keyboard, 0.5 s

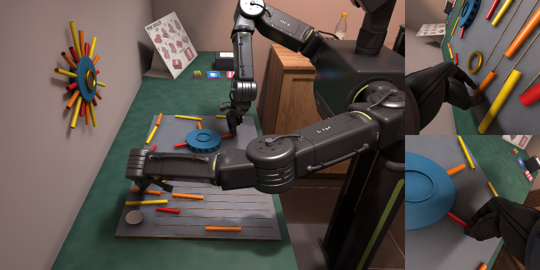R 114 601 931, 8 97 -23, -25 24 94, 0, tips 13 31 105, 13 49 106, 5 38 56, -8 35 50, -18 34 45. L -172 606 640, -33 94 5, -15 0 -99, 8, tips 13 -25 104, 13 -54 105, 5 -36 62, -8 -34 55, -18 -32 50. Base. Camera 635, 0 55 84, 100 0 0

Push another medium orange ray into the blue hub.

R> a4 f1 s2 L> f2 x8 thumb 0 -3 0 index 1 4 1
